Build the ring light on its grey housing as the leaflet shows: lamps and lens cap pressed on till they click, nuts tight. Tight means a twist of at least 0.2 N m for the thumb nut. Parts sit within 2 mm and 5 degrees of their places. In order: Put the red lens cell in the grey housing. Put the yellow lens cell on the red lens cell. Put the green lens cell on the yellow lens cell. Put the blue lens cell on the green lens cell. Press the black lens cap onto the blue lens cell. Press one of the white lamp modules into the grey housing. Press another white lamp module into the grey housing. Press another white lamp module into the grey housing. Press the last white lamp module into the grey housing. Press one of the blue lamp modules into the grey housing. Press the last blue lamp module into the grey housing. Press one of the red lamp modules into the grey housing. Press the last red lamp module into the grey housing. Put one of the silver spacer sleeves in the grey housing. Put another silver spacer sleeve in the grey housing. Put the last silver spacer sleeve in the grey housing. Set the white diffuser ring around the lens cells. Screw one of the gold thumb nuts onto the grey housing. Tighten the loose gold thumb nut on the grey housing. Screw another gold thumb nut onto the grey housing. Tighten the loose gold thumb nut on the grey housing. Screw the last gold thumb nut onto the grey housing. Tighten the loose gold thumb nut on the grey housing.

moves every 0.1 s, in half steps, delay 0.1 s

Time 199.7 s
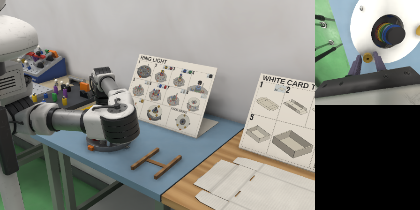C523 R450653539500600500544500590035e473598452

R500500500499384498500
R500498500499382498500
R500498500500382500500
R500500500500384500500
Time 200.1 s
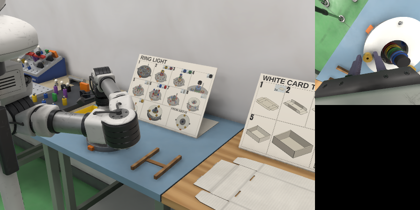C523 R450652539500600500462500593035e473601452

R500500500499384498500e502522506
R500500500499382498500
R501500502498390501500
R500500500500430500500
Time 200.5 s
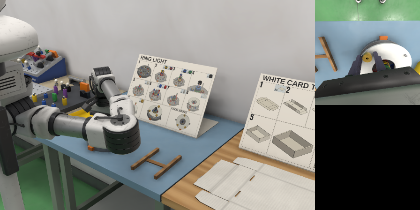C523 R450652539500600500406500534035e473606453

R498500501500472500500
hold
hold
R500500500500502500465
